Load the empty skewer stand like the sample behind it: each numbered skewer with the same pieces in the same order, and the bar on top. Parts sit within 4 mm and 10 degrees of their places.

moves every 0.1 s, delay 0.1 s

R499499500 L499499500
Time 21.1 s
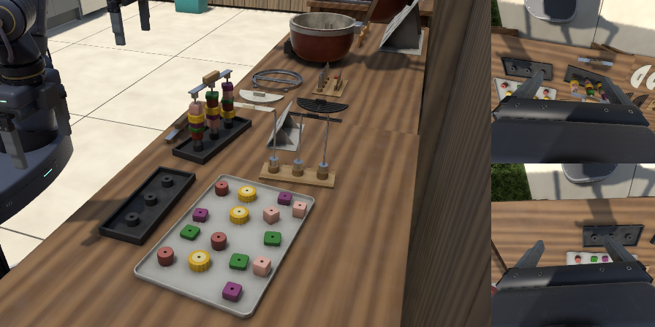C532 R409601423500600500530500596110e333530413 L432579518500600500530500596110e367529561

B503499494
B512495479
B522491461
B529487448
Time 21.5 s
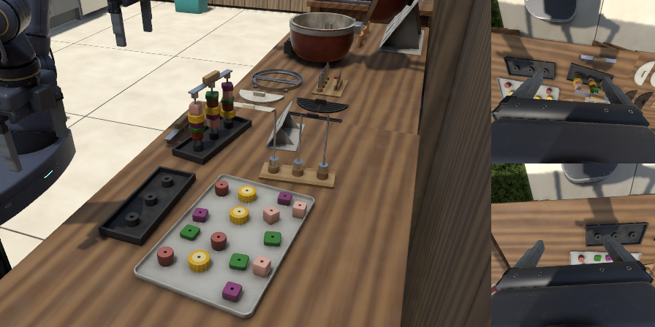C532 R409600418500600500534500594110e332530411 L435579512500600500534500594110e371529559

B531487446
B527488452
B519492465
B508497484
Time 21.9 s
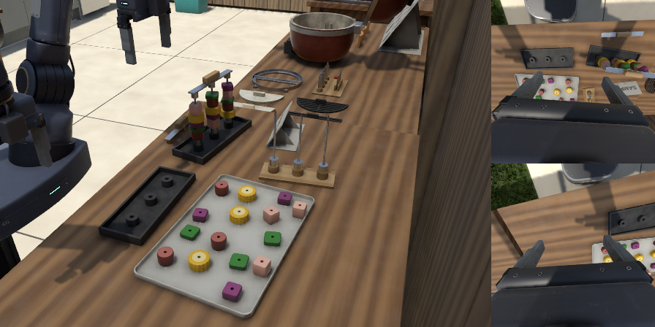C532 R407601396500600500547500588110e330530401 L448580485500600500547500588110e390529541

hold
hold
hold
hold
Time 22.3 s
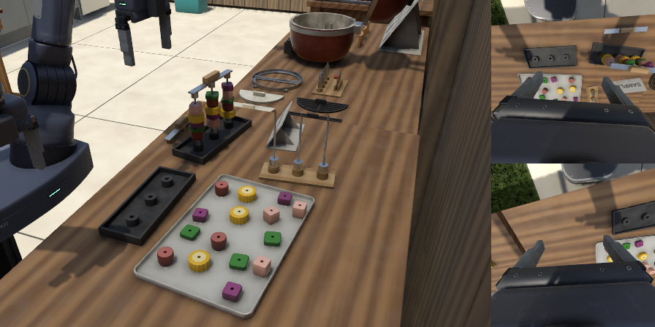C532 R406600395500600500549500587110e328529400 L447579483500600500549500587110e393529539

hold
hold
hold
R497494491 L511504501499499497460
R496488482 L526509501497497494460
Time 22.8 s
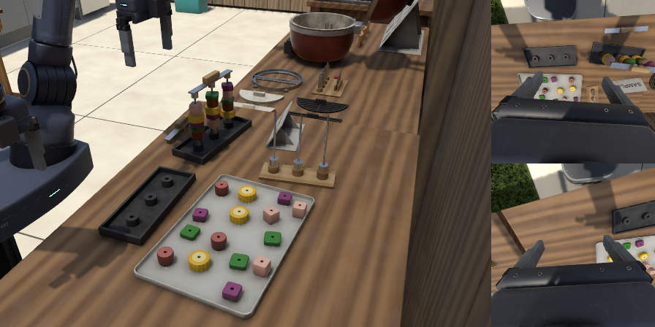C532 R406600395500600500549500587110e329530400 L448579483500600500549500587110e393529538

R496488480 L540514501495495491460
R496491485 L551517502494494488500
R497494492 L556519503494494486500
L557518503494493485460
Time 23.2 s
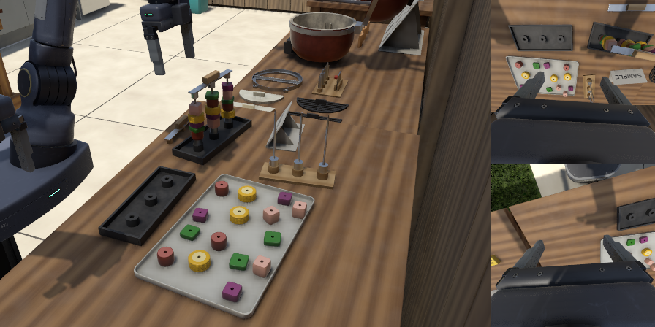C532 R405596387500600500549500587110e328530400 L464585483512599494543500590098e397529536

L556518503494493485460
L557518503495493485460
L556519503495493486472
L556520503495494486500
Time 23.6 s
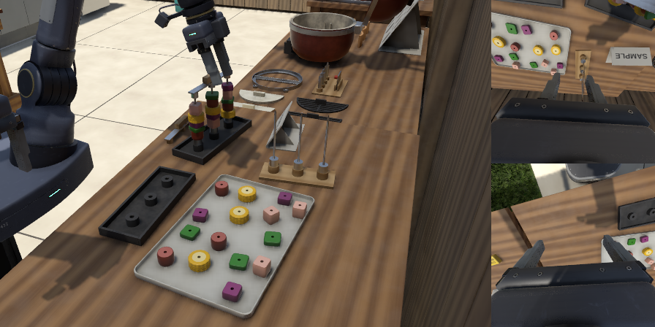C532 R404596387500600500549500587110e327530400 L486593484530595489535500594048e403530532

L553521504496494486500
L548521503497494487500
L533520502498496490500
L519516501498498494500
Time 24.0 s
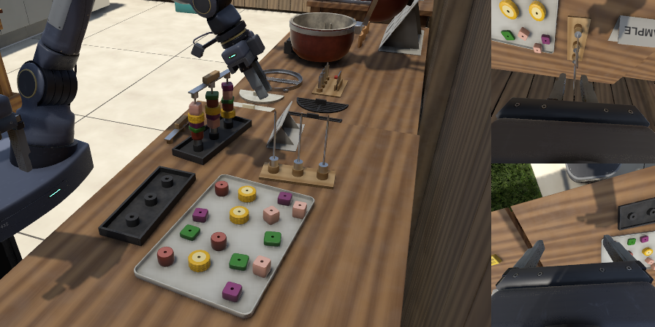C532 R404596387500600500549500587110e327530400 L509602485549586487526500597027e414534526

L507508501499499497500
hold
hold
hold
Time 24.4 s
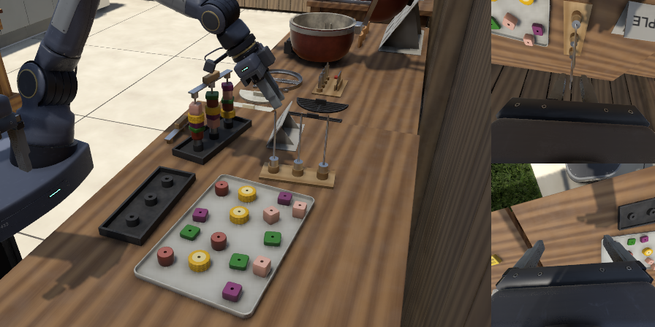C532 R404596387500600500549500587110e327530400 L517608485556582487523500597027e417536525

hold
hold
L498499500
R498499500 L498498500
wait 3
L499508501
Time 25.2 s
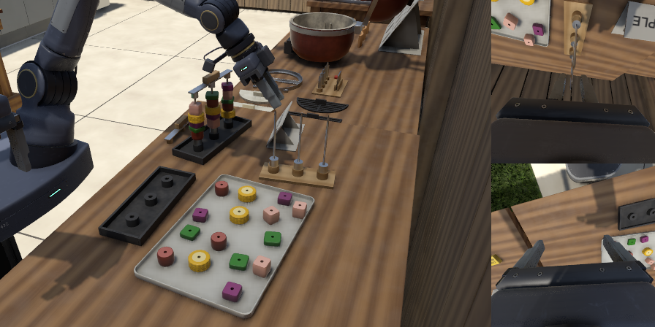C532 R404595387500600500549500587110e327530400 L517608485556582487523500597027e416536525

L500519501
L500528501
L500530500500500500474
L499522500
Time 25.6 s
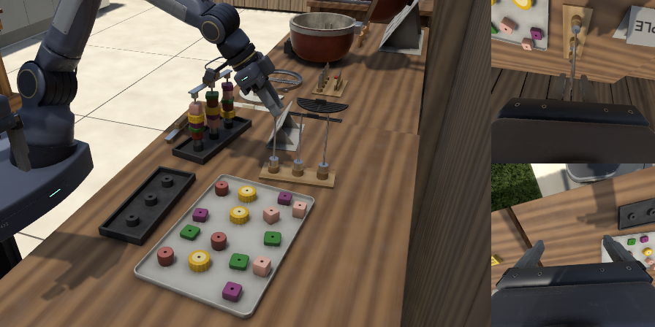C532 R404595387500600500549500587110e327530400 L517615485556582487523500597027e419537523

L498511500
hold
L499500500
hold
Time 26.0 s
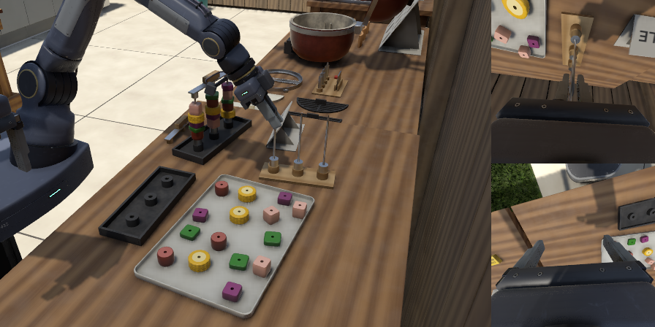C532 R404595387500600500549500587110e327530400 L517621485556582487523500597007e421538522

hold
hold
hold
L499487500
L496476498
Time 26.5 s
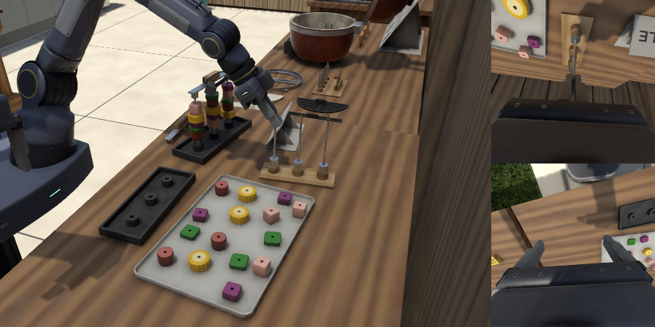C532 R404595387500600500549500587110e327530400 L517621485556582487523500597005e421538522

L485472491500503500500
L472475481500505500500
L461482473500507499500
L454489468500509500500
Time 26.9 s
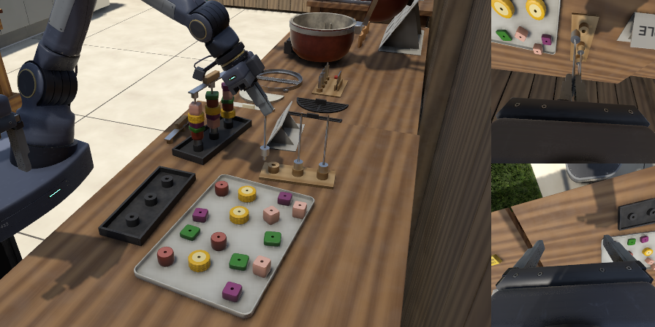C532 R404595387500600500549500587110e327530400 L509610479555582484528500596005e414534524

L451494466500510500500
L450497466500510500500
L449498465500510500500
L449499465500510501500
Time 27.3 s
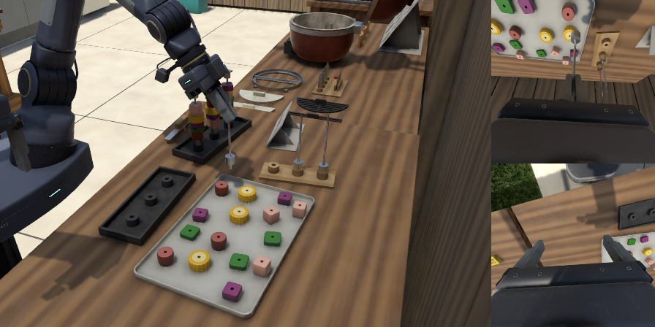C532 R404595387500600500549500587110e327530400 L488608465553582476542499591005e404530527

L449501465500510501500
L450501465499509500500
L450501465499509500500
L450501466500510500500
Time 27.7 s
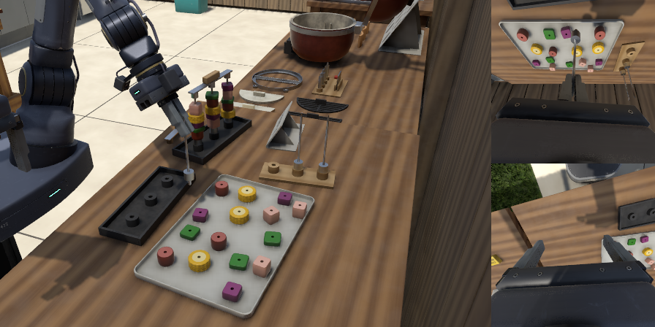C532 R404595387500600500549500587110e327530400 L466609450549582469554500584005e399528528

L450502467500510500500
L452503468500509500500
L464505476500507501500
L476505484500505501500
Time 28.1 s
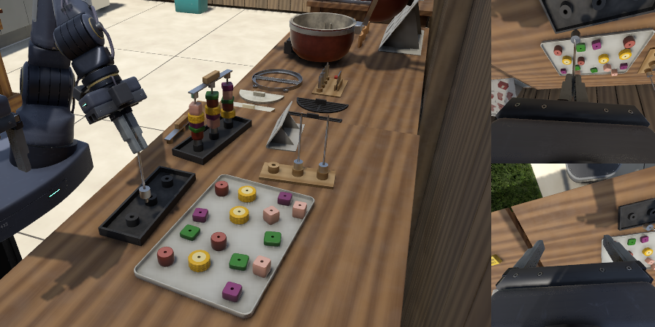C532 R404595386500600500549500587110e327530400 L448610437545582463564500577005e397527525

L487503492
hold
hold
hold
hold
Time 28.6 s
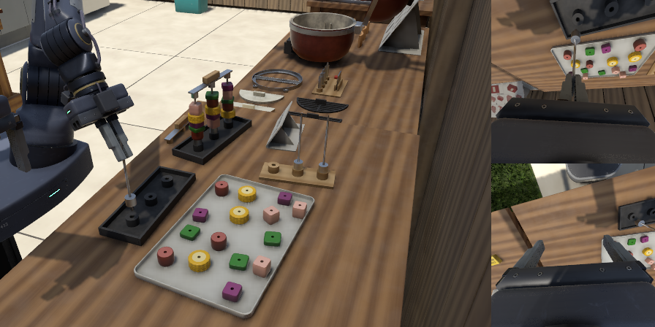C532 R404595386500600500549500587110e327530400 L441611433542582462567500574005e397527522

L497505505
L494512508
L495516507
L498516503
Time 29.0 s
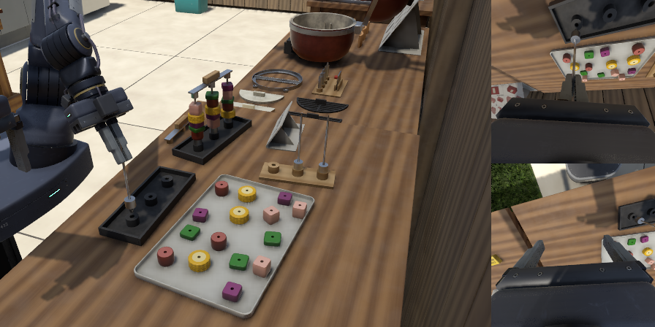C532 R404595386500600500549500587110e327530400 L440615435542582461567500574005e397527523

L500515501
L499513501
L499508501
hold
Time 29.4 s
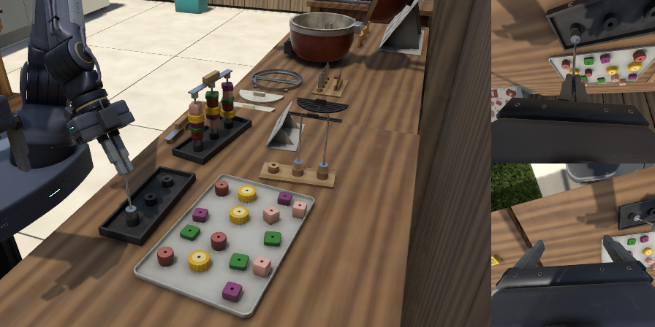C532 R404595386500600500549500587110e327530400 L440621435542582462567500574005e398527519

hold
L499500501500500500522
hold
hold
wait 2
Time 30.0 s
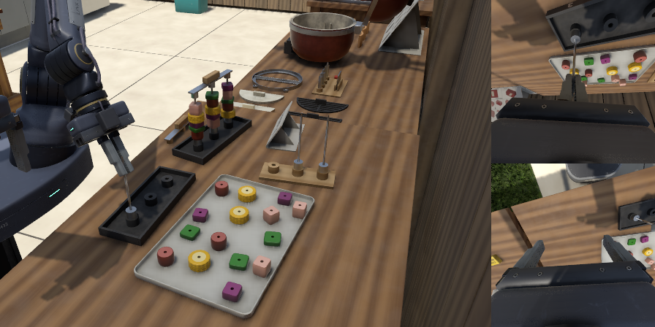C532 R404595386500600500549500587110e327530400 L440621435542582461567500574005e398527519

hold
hold
hold
L500491500
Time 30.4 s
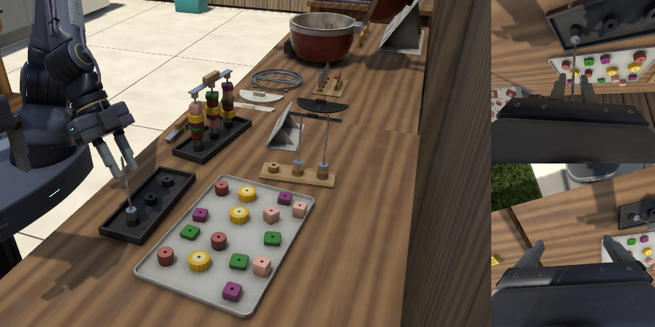C532 R404595386500600500549500587110e327530400 L440621435542582462567500574027e398527519

L500478500
L501471502
L503475503
L515481508500498500500
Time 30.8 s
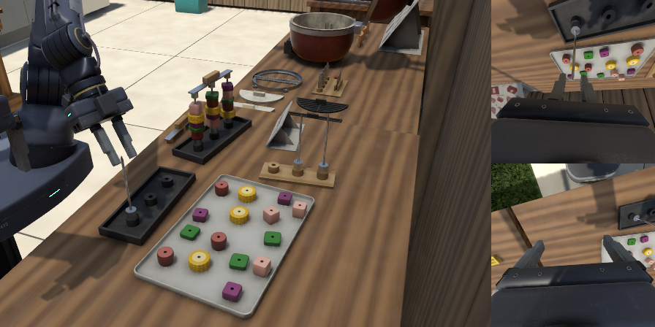C532 R404595386500600500549500587110e327530400 L440614435542582461567500574027e397527523

L532486517500495499500
L546492525500492500500
L554494529500491500500
L558495531500491500500
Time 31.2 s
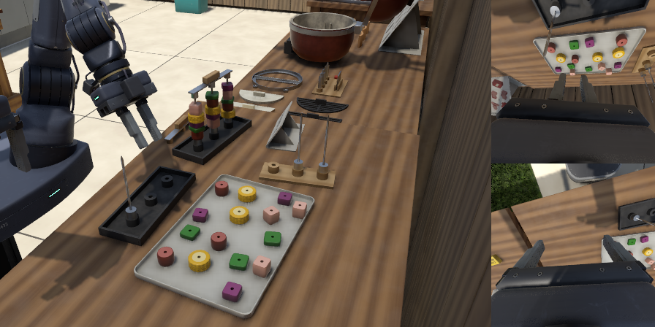C532 R404595386500600500549500587110e327530400 L456608443545582465561500580027e397528527

L556496530500491499500
L556497531500490499500
L556498530500490500500
L557498531500491500500
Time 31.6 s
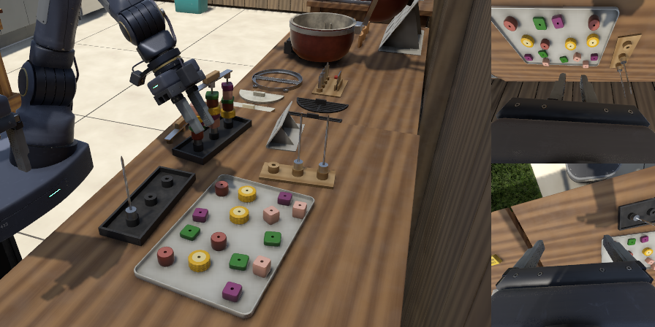C532 R404595386500600500549500587110e327530400 L481606456550582472549500587027e402529527

L556498530500491499500
L555498530500491499500
L557499531500490499500
L557500531500490500500
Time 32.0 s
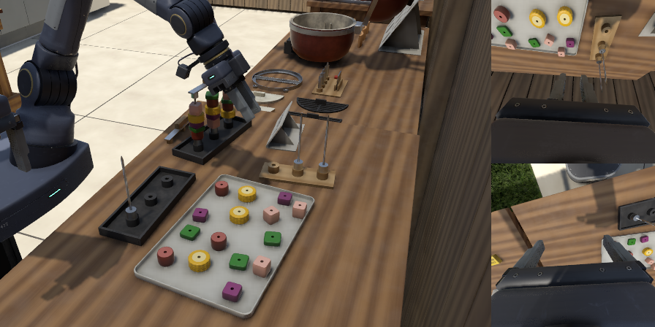C532 R404595387500600500549500587110e327530400 L505606468553582479537500593027e411533523

L555500530500491500500
L546501526500492499500
L535503520500494499500
L520502511500496499500
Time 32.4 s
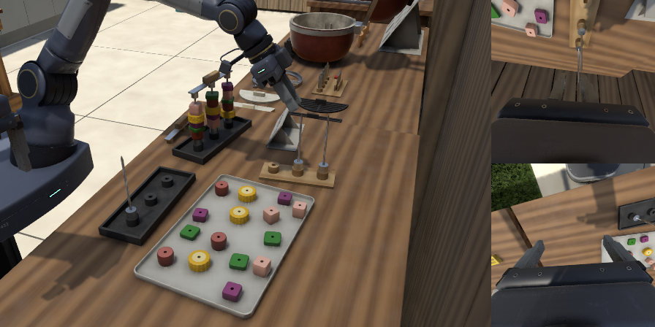C532 R404595387500600500549500587110e327530400 L528607480555582486525500597027e424540519

L507500504
hold
hold
hold
L499508499
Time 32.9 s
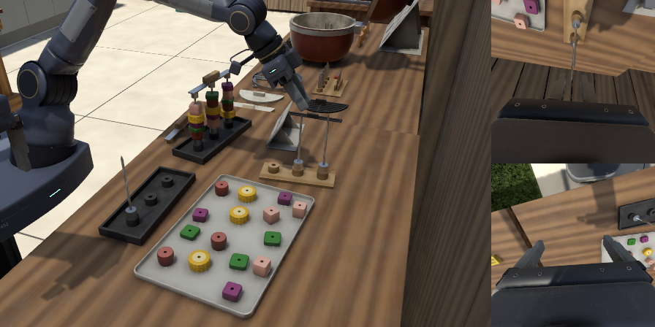C532 R404595387500600500549500587110e327530400 L531607482556582487523500597027e427543518

L500519499
L500528500
L499529501500500500474
L498522501
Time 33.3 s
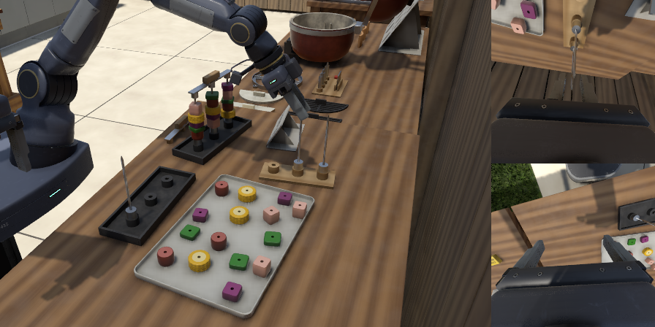C532 R404595387500600500549500587110e327530400 L532615481556582487523500597027e429544517

L498511500
L499503500
hold
hold
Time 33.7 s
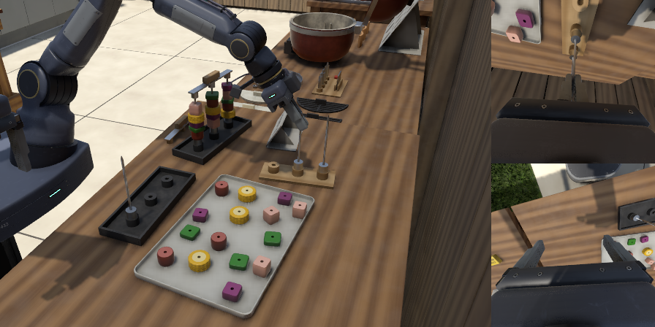C532 R404595387500600500549500587110e327530400 L532621481556582487523500597005e431546517

hold
hold
L498486500
L494474498500501500500
L479470492500504500500
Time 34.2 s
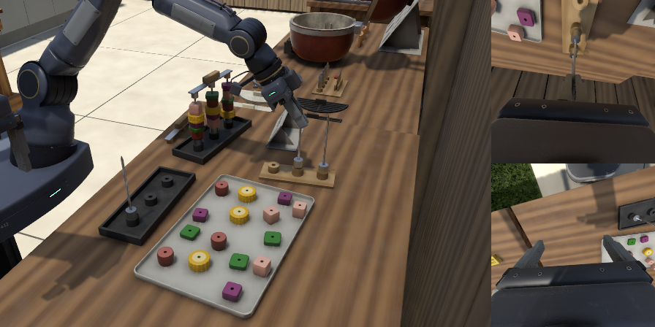C532 R404596387500600500549500587110e327530400 L531618481556582487523500597005e430545517

L461475485500507500500
L447482480500509499500
L440489478500510500500
L438495477500511501500
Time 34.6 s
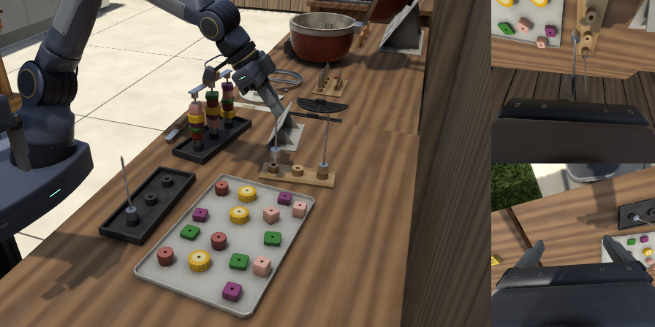C532 R404595387500600500549500587110e327530400 L514609475555582481533499594005e419537521

L438498476500511501500
L437500476500511500500
L438501477500511500500
L438501477499511501500
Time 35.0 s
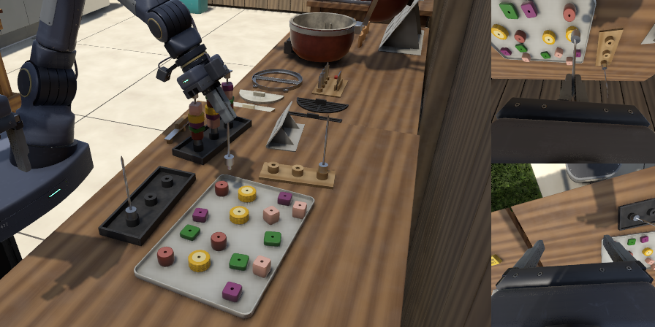C532 R404595387500600500549500587110e327530400 L487608465551582473548499588005e404530528

L436501476499511501500
L437502476500511500500
L439503477501511500500
L453505483500508501500
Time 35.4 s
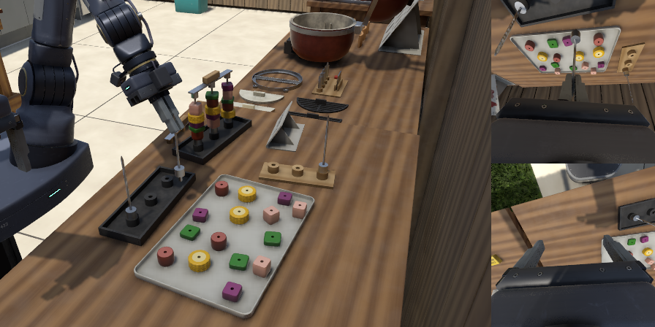C532 R404595387500600500549500587110e327530400 L460609455546582465562500579005e395528534

L467506488500506501500
L483504494
L495501499500501500500
hold
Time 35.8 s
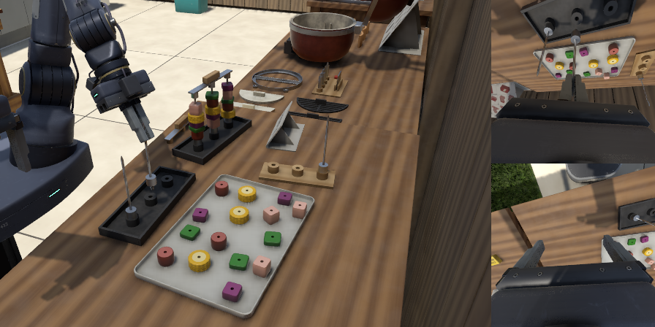C532 R404595386500600500549500587110e327530400 L448611450542582462567500574005e393528536

hold
hold
hold
L495505504
L491512507
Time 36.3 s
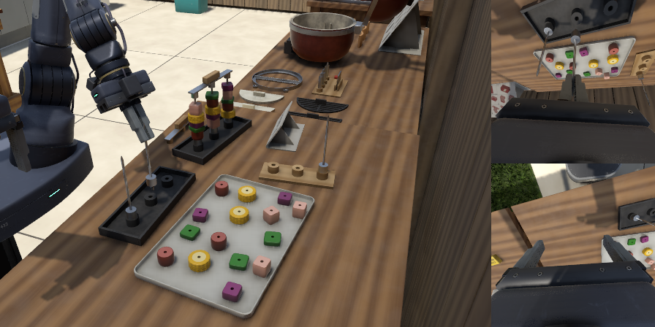C532 R404595386500600500549500587110e327530400 L449611450542582462567500574005e393528536

L493515506
L497516503
L499515501
L499513500
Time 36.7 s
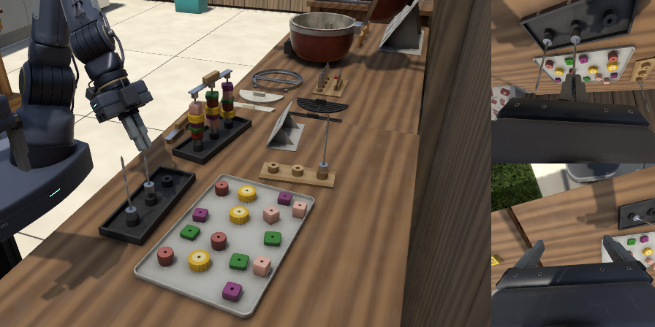C532 R404595387500600500549500587110e327530400 L446619452542582461567500574005e393528535

L499507501
hold
hold
hold
L500499500500500500522
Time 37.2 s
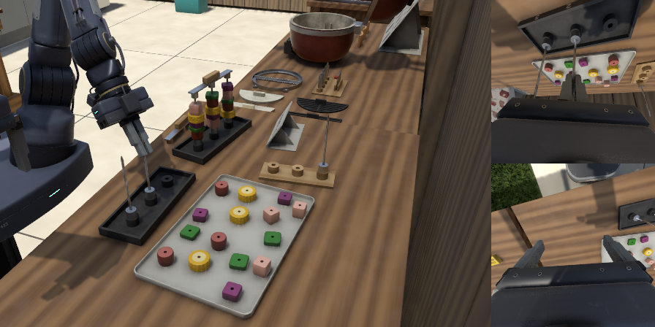C532 R404595387500600500549500587110e327530400 L446621453542582462567500574005e395528533

hold
hold
hold
hold
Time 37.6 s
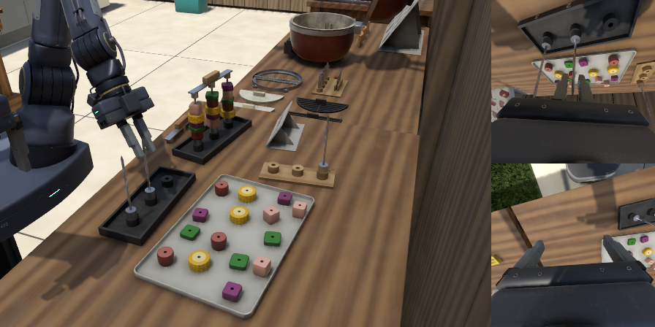C532 R404595386500600500549500587110e327530400 L447621452542582462567500574025e395528533

hold
L499497501
L500483501
L504468501500499500500
L517460505500497500500
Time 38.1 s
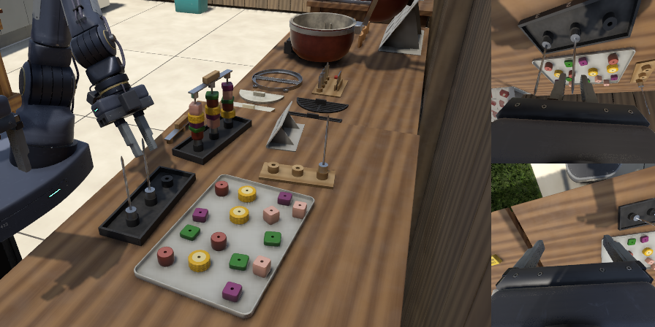C532 R404596386500600500549500587110e327530400 L447618452542582462567500574027e394528535

L534459510500495500500
L550472514500493500500
L559489516500491500500
L565498518500490499500
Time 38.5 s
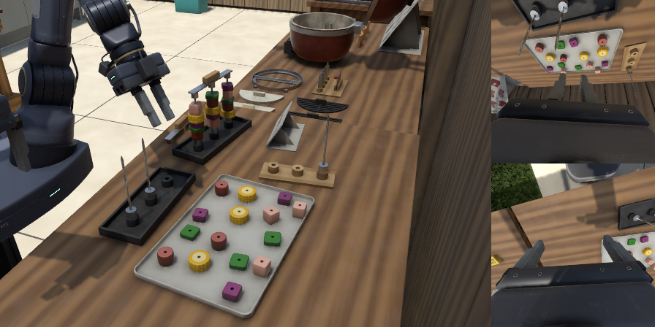C532 R404595387500600500549500587110e327530400 L460603456545582464562500578027e393528538

L564501518500490499500
L564501518500490499500
L564502518500491499500
L565502519500490499500
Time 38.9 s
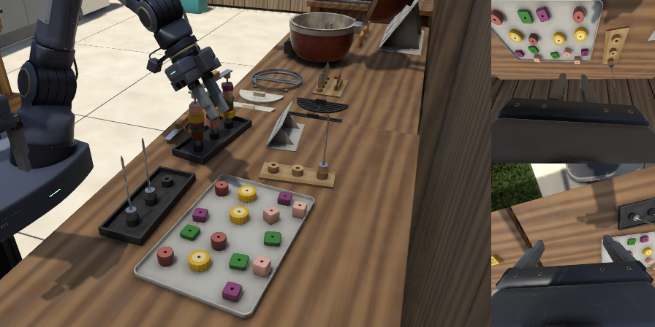C532 R404595386500600500549500587110e327530400 L488603463549582472550500587027e403530528

L565502519500490499500
L563502517500490499500
L564502517500490499500
L565503518500490499500
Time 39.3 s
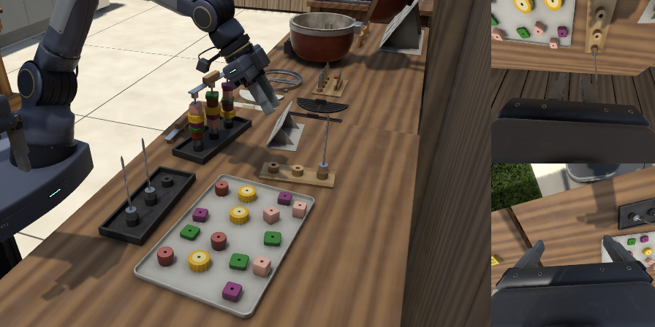C532 R404595387500600500549500587110e327530400 L513604469552582478539500592027e418537520

L560504516499491500500
L547506513499493499500
L533507510500495499500
L515503505
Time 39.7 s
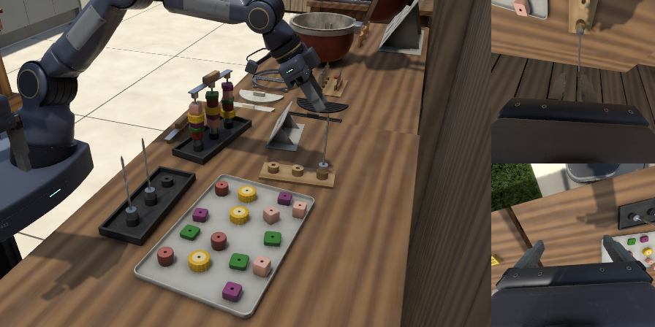C532 R404595387500600500549500587110e327530400 L542607477555582485525500597027e436551512

L504500501500499499500
hold
hold
L499507499
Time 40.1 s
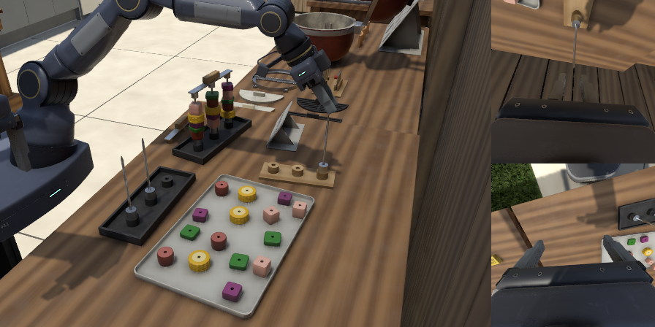C532 R404595387500600500549500587110e327530400 L546608478556582487523500597027e439555511

L499517499
L499527499
L499530500500500500474
L499522500
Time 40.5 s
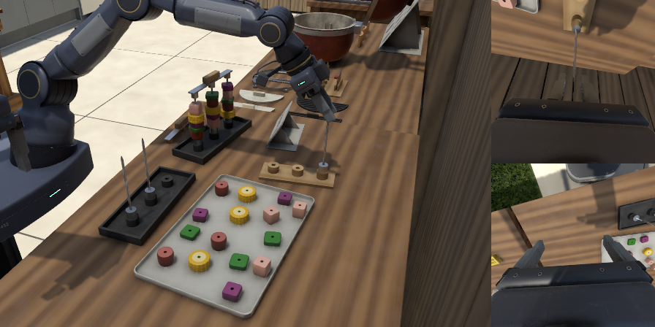C532 R404595387500600500549500587110e327530400 L546614478556582487523500597027e440556510

L499511501
L498503500
hold
hold
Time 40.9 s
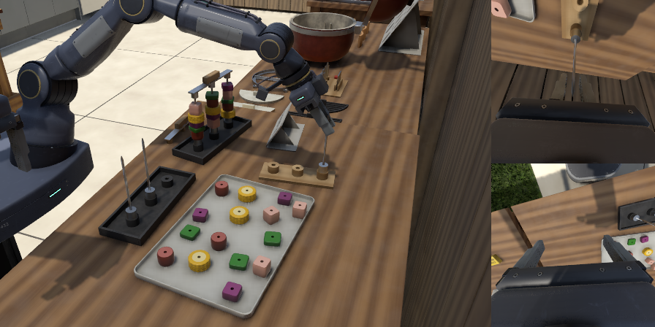C532 R404595387500600500549500587110e327530400 L546621478556582487523500597016e441557510

hold
hold
hold
L499487500
L496475500
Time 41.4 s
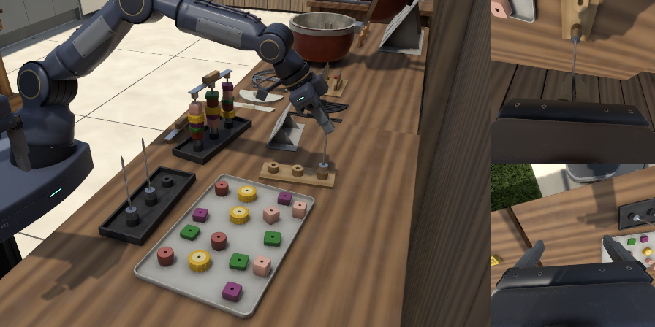C532 R404595387500600500549500587110e327530400 L546621478556582487523500597005e440557510

L482470498500503500500
L466475497500505500500
L452481495500507499500
L443488494500509500500
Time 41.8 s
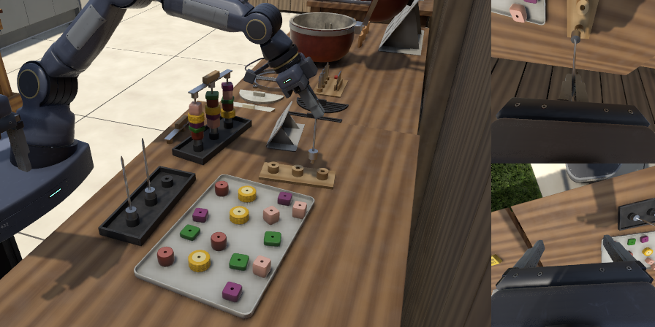C532 R404595387500600500549500587110e327530400 L537610477555582484528500596005e434549513

L439494493500510501500
L439497493500510501500
L438499493500510500500
L438500493500510500500
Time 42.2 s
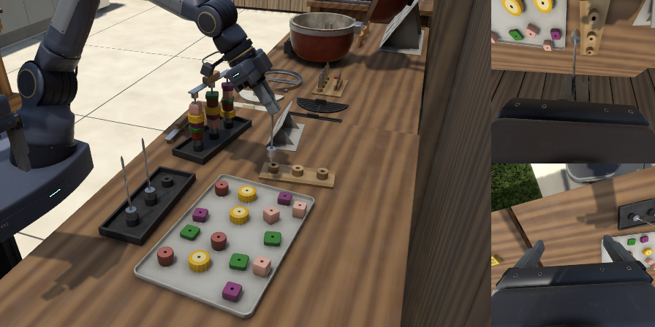C532 R404595387500600500549500587110e327530400 L511608474553582476541500591005e417536523

L440500494500510501500
L440501493500510501500
L438501493500510501500
L438501493500509501500
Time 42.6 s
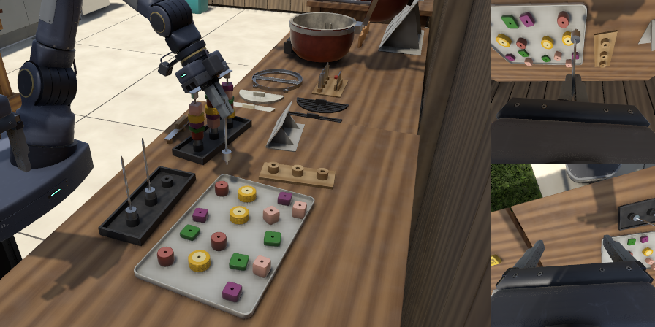C532 R404595387500600500549500587110e327530400 L485608471549582469554500584005e402530533

L441502494500509500500
L445503494500509500500
L456504495500508500500
L470505497500505501500
